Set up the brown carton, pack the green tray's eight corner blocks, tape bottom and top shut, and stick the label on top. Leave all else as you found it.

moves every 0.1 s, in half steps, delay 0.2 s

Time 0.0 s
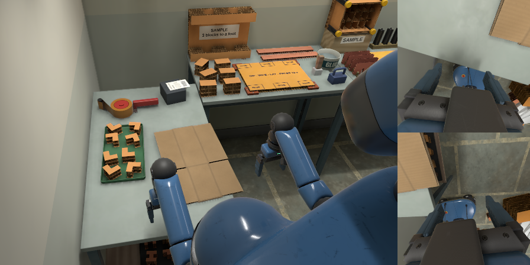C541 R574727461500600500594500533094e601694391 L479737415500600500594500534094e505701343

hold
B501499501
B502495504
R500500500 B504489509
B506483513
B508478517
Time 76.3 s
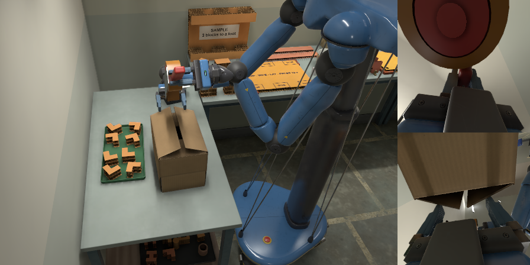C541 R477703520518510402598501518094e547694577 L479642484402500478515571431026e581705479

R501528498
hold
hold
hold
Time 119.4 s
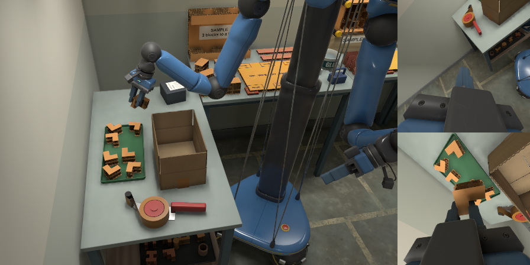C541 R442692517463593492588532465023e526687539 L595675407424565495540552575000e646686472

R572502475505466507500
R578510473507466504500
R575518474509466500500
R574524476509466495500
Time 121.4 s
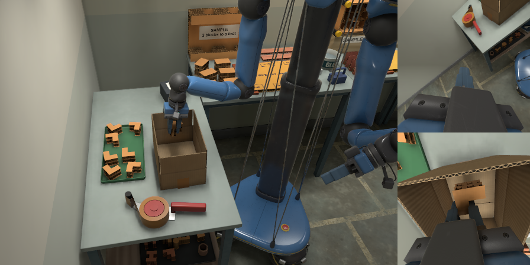C541 R479728509494600497597507521023e551691546 L595675407424565495540552575000e646686472

R538566527501500498500
R516562512
R505552504
R500538500500500500511
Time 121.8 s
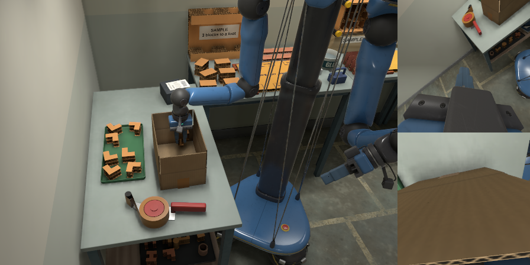C541 R487744514500600500598500521023e558690549 L596675407424565495540552575000e646686472

R498520499
R498506499
hold
hold
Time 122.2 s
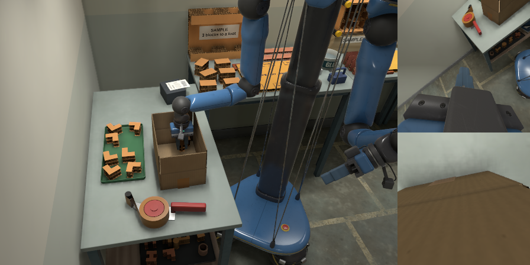C541 R487752514500600500598500521034e559690550 L595675406424565496540552575000e646686472

hold
hold
hold
R498456499
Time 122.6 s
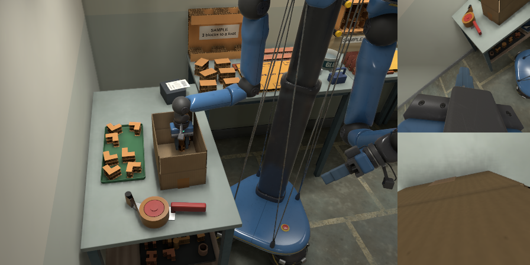C541 R487751515500600500598500521034e559690550 L596675407424565495540552575000e646686472

R494414495
R475410479
R459422466500500500500
R464418473496500507500
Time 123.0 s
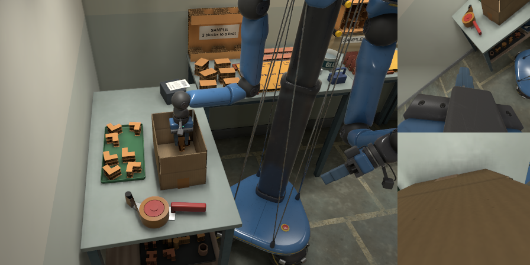C541 R486740513500600500598500521034e555690548 L595675407424565495540552575000e646686472

R479410488492500516500
R491406496487500522500
R494406499484500528511
R481410506485502531500
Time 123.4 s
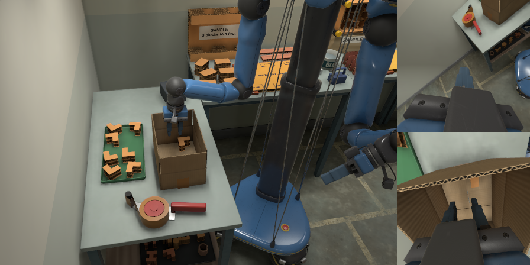C541 R479721508491600496597509521034e551691546 L595675406424565496540552575000e646686472

R465418516488504530500
R442438532491506522500
R423458544496506513500
R414474554499508506500
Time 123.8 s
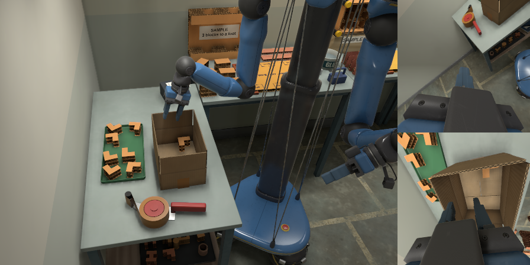C541 R473702511470594486593532517045e551691546 L596675407424565495540552575000e646686472

R415486556501508503500
R418500558504510497500
R425516557507510490500
R439542548510508480500
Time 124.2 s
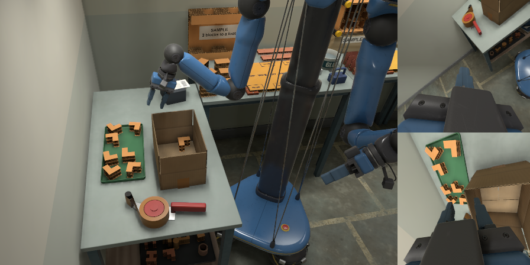C541 R455697523466593487593536511045e536689543 L595675406424565496540552575000e646686472

R452566539509508473500
R466580528506506470500
R475584523506506470500
R476586522507508477500
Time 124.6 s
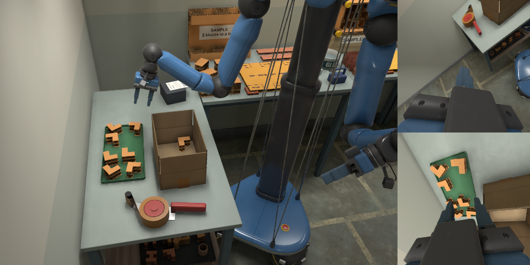C541 R442708533481598494598519506045e523686543 L595675407424565495540552575000e646686472

R474588521504508487500
R473592523504506491500
R474586521504506493500
R483552512502504496500
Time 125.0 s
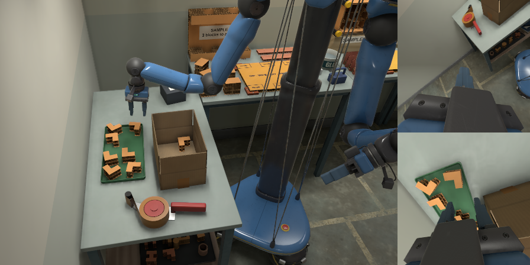C541 R436728538497600498600503502045e515683544 L595675407424565496540552575000e646686472

R494516504
R500500500
hold
hold
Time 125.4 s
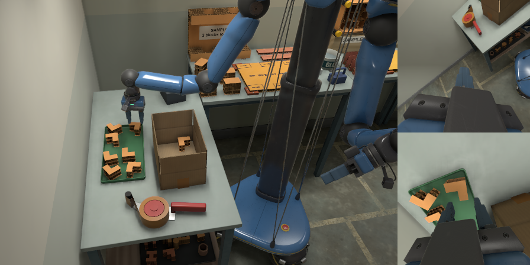C541 R433737540500600500600500499045e513682544 L595675407424565495540552575000e646686472

hold
R498536499500502500500
R498570499500504500500
R500570500
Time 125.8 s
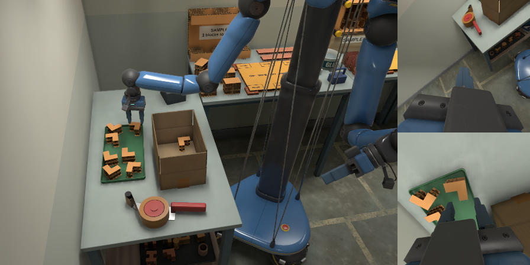C541 R433738540500600500600500499045e513682544 L596675407424565495540552575000e646686472

R500552500
R502528501
hold
hold
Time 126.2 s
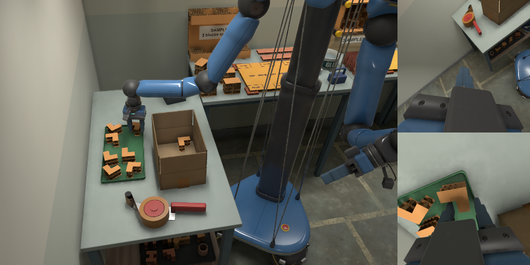C541 R433752540500600500600500498045e512682544 L595675407424565495540552575000e646686472

R500498500500500500497
hold
hold
hold
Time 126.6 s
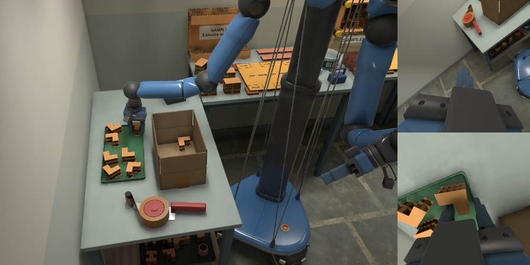C541 R433752540500600500600500498045e512682544 L595675407424565495540552575000e646686472

R500500500500500500497
hold
R500498500500500500497
hold
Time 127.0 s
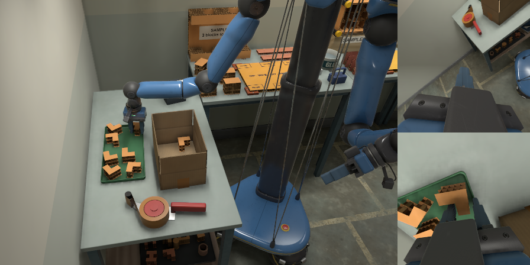C541 R433752540500600500600500498039e512682544 L595675407424565495540552575000e646686472

R500500500500500500497
hold
R500500500500500500497
hold
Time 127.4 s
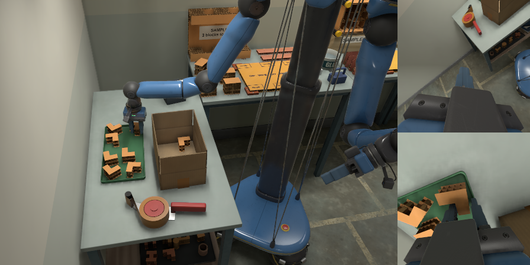C541 R433752540500600500600500498033e512682544 L595675407424565495540552575000e646686472

R500498500500500500497
hold
R500500500500500500497
hold
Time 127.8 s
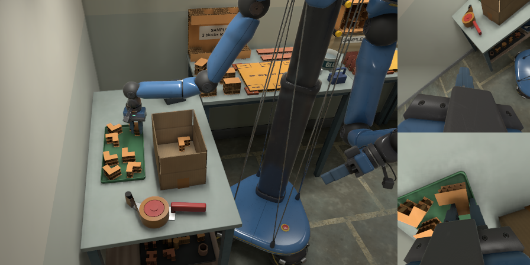C541 R433752540500600500600500498027e512682544 L595675407424565495540552575000e646686472

R502500501500500500497
hold
R500500500500500500497
R500498500500500500497
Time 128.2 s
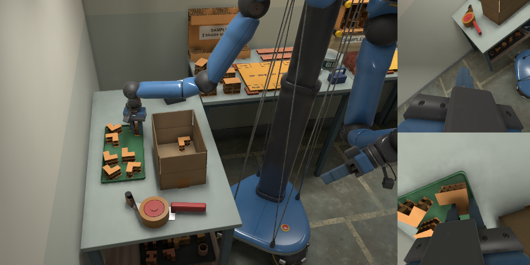C541 R433752540500600500600500498024e512682544 L595675407424565495540552575000e646686472

R500498500500500500497
R500500500500500500497
hold
R500492500
R500454500500500500497
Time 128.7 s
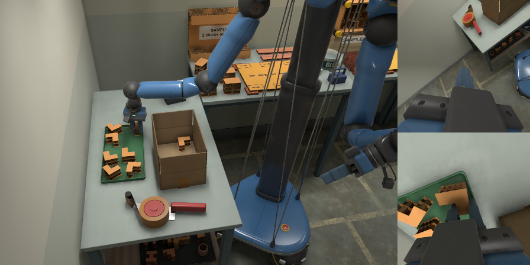C541 R433752540500600500600500498023e512682544 L595675407424565495540552575000e646686472

R504414497
R513396491497498505500
R524396483497494512500
R530400479497492512500
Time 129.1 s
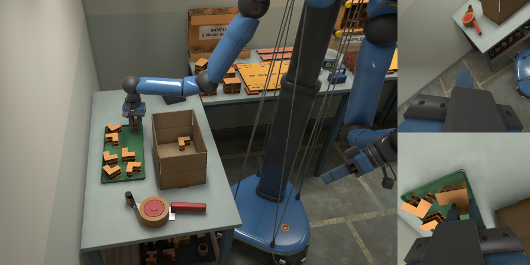C541 R433740539499600500600501498023e515683544 L595675407424565495540552575000e646686472

R531400477496490513500
R529402476494490517500
R528406474493492523500
R537414469491492527500
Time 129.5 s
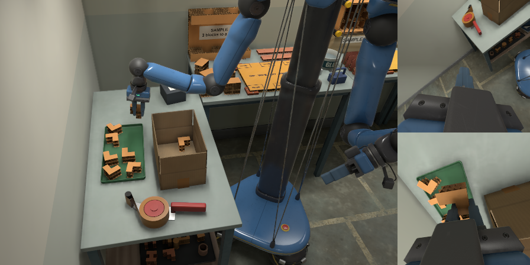C541 R440717534488599496599512504023e522686543 L596675407424565495540552575000e646686472

R550426462491492527500
R567450450492492521500
R582474442494490513500
R588490438496490505500
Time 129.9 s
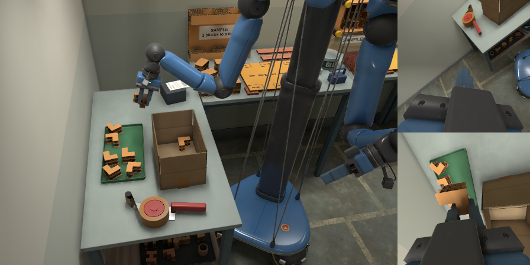C541 R449700527469595489594532509023e535689543 L595675407424565495540552575000e646686472

R590498439497490501500
R590502439497490501500
R583502445498492504500
R552500467
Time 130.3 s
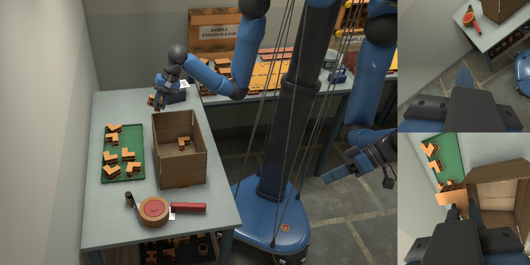C541 R468698514466593484592536515023e550691546 L595675406424565495540552575000e646686472

R519500489498498499500
hold
hold
hold
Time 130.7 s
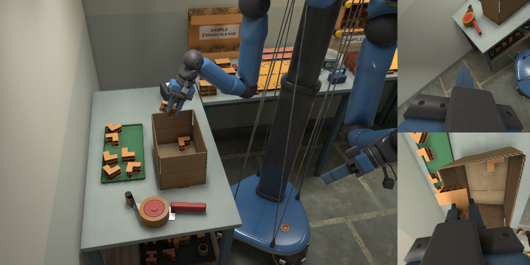C541 R478697508465592482591537517023e555690548 L596675407424565495540552575000e646686472

hold
R504542500506500487500
R507588504511500477500
R507602504516500472500
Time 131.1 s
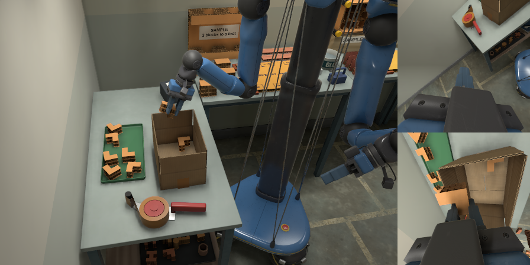C541 R477699508467593483592536517023e555690548 L595675407424565496540552575000e646686472

R507600504516500472500
R505600503514500471500
R502596505513500473500
R482588514509500482500
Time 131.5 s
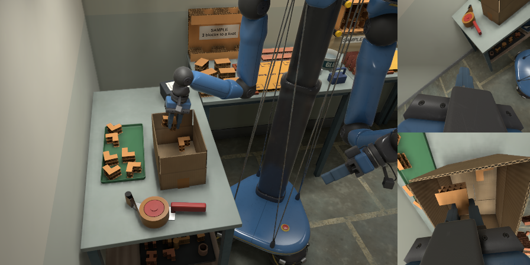C541 R479722508488599494597513520023e552691546 L595675407424565495540552575000e646686472

R462578519504500491500
R469570514
R487562505
R497550501
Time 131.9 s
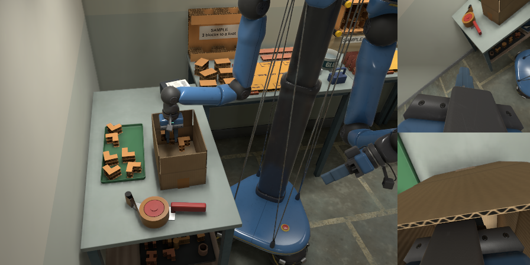C541 R474741511501600500598500520023e546690544 L595675406424565495540552575000e646686472

R500536500500500500511
R500518500
R500504500
hold
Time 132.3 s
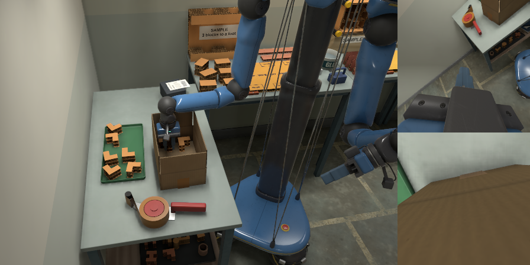C541 R473751512501600500598499521023e546690544 L595675407424565495540552575000e646686472

hold
hold
R504452500
R511408496
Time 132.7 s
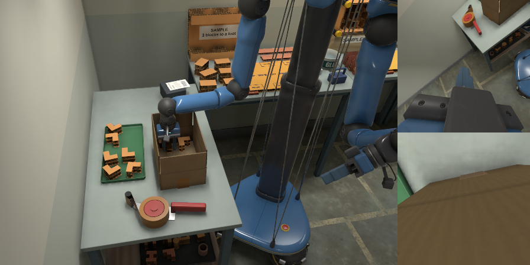C541 R473751511501600500598499521034e546690544 L595675407424565495540552575000e646686472

R528398489
R541404484499500502500
R527404486494500513500
R505400494488500525500
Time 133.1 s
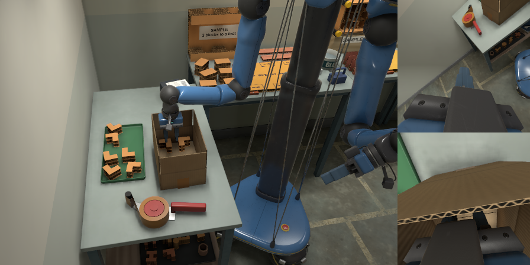C541 R478731509499600499598501521034e548691545 L595675407424565495540552575000e646686472

R493398496485500531500
R487400491483500530511
R464414473485502526500
R438432454488506521500
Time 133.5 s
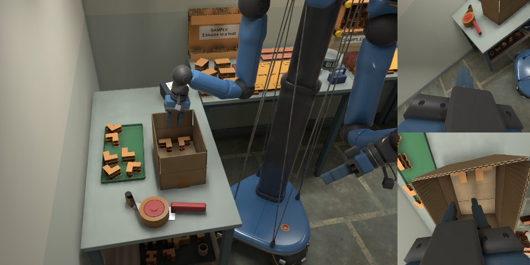C541 R478709508478597489595524519034e552691547 L596675407424565496540552575000e646686472

R421452439492508512500
R416468435496508503500
R414486434501508494500
R418502435502508487500
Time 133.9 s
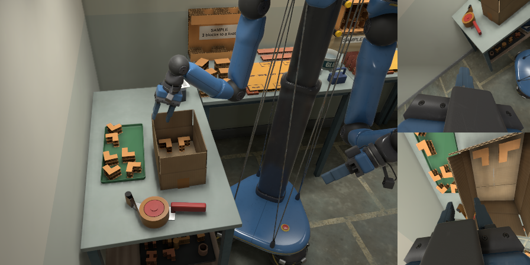C541 R462697495469594484593534513045e536689537 L596675407424565495540552575000e646686472

R432528444507508481500
R444552455512508475500
R459574466512508475500
R468588473509508478500
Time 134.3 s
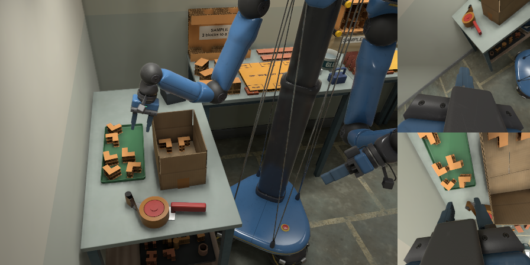C541 R446703483482598492598519508045e517682525 L595675407424565495540552575000e646686472

R473598478506508483500
R472602480504508487500
R471600477503508490500
R473594478504508493500
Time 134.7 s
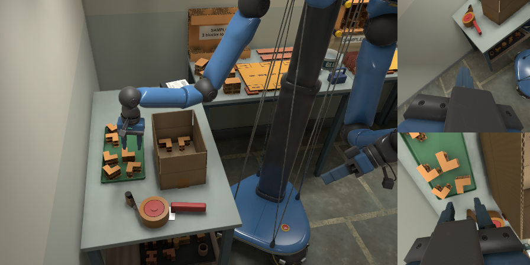C541 R439724477496600498600504503045e509676520 L595675407424565495540552575000e646686472

R484560488503504495500
R495522497
hold
hold
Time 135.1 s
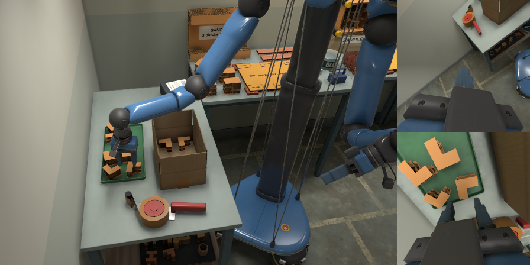C541 R435737474501600501600499499045e502671516 L595675406424565496540552575000e646686472

hold
hold
R501538503500498500500
R502570505
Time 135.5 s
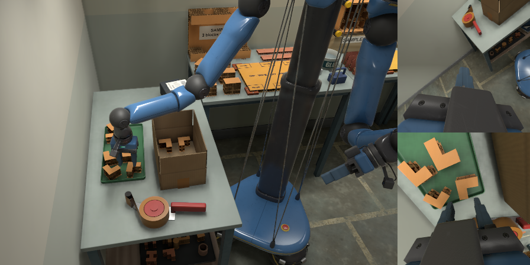C541 R435737474500600500600500499045e503671516 L596675407424565495540552575000e646686472

R502570505500498500500
R500552500
R500528500
hold
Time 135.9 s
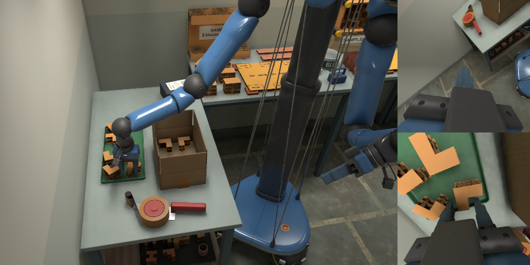C541 R435751475501600500600499501045e500669515 L595675406424565495540552575000e646686472

hold
R500498500500500500497
R500500500
hold
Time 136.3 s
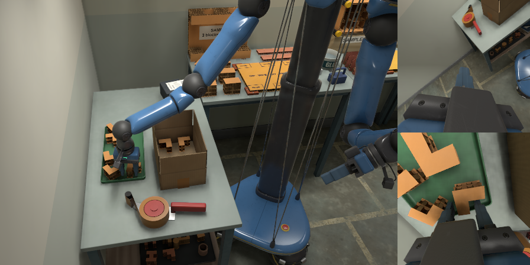C541 R436752475500600500600500501045e500669514 L595675407424565495540552575000e646686472

R500500500500500500497
R500498500500500500497
hold
R500498500500500500497
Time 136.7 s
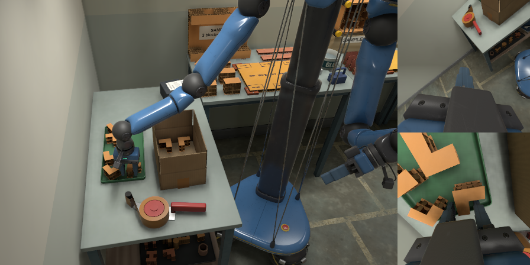C541 R435752475500600500600500501039e500669514 L595675406424565496540552575000e646686472

hold
R500500500500500500497
hold
R500500500500500500497
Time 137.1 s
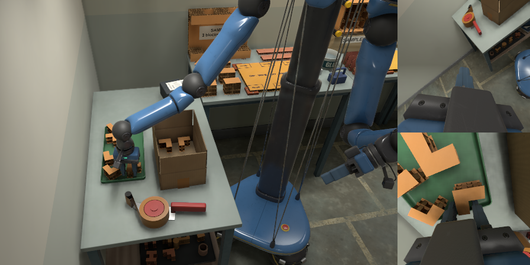C541 R435752475500600500600500501033e500668514 L595675407424565495540552575000e646686472

hold
R502498501499500502497
hold
R502500501500500500497
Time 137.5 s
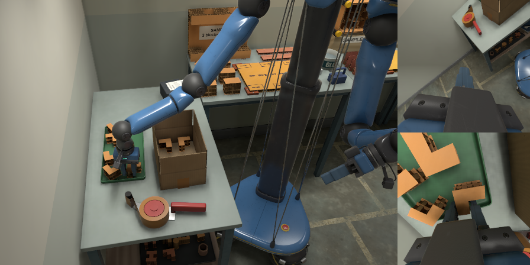C541 R435752475500600500600500501027e500669515 L595675406424565496540552575000e646686472

hold
R500500500500500500497
hold
R500500500500500500497
R500500500500500500497
R500500500500500500497
R499500502500500500497
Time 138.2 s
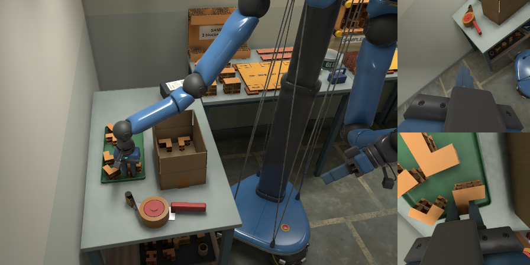C541 R436752475500600500600500501023e500669515 L595675407424565495540552575000e646686472

hold
R500500500
R500500500500500500497
R500476500
R502436501
R507408504499500502500
R514400507497496505500
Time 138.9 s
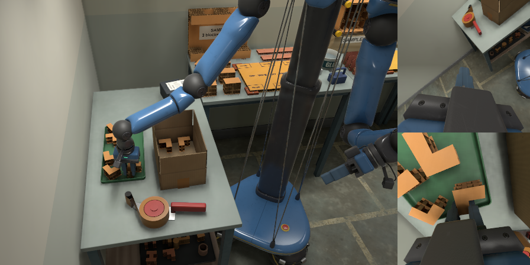C541 R435748475500600500600500501023e502671516 L595675406424565496540552575000e646686472

R522400511496494509500
R524400514493494510500
R524402514493494510500
R525404512495494511500
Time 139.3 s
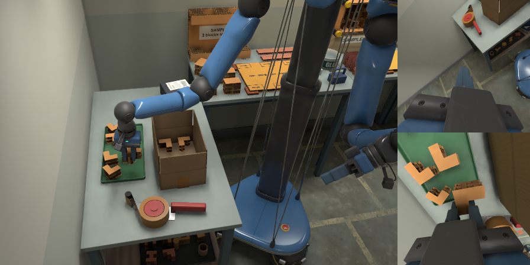C541 R439726476494600497600506503023e510677521 L595675407424565496540552575000e646686472

R523404511494494513500
R522408511491494518500
R527416513487492522500
R539426521485492526500
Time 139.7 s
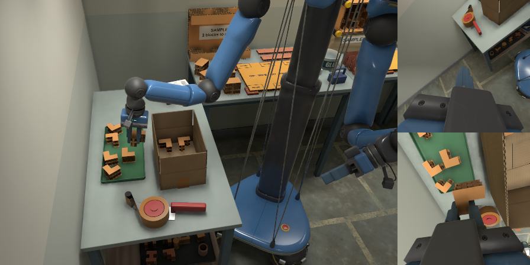C541 R444705479485598491598516507023e515681524 L595675406424565496540552575000e646686472

R555444529486494524500
R573470538490494520500
R584494543494492513500
R587512545497492505500
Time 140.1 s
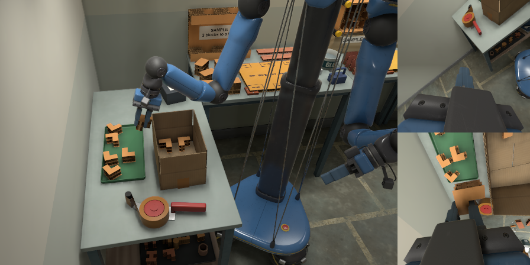C541 R454691484468592480593535510023e529687532 L595675407424565496540552575000e646686472

R587526545503494499500
R587538545507494495500
R566532534505494494500
R530516517
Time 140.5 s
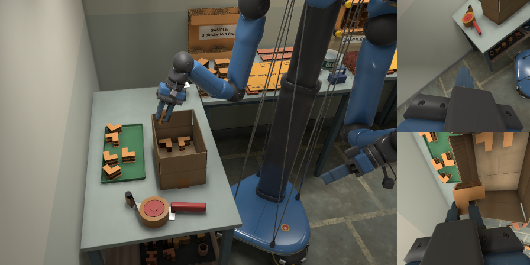C541 R473694494466591477591538514023e548690544 L595675407424565496540552575000e646686472

R505504504501500498500
hold
R496500498501500498500
hold
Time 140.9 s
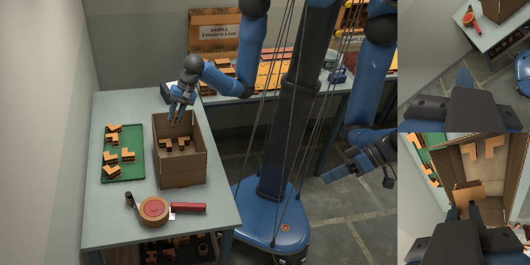C541 R480698498468592478592536517023e552691547 L596675407424565495540552575000e646686472

hold
R505544503508500488500
R507588504515500478500
R507604504517498475500
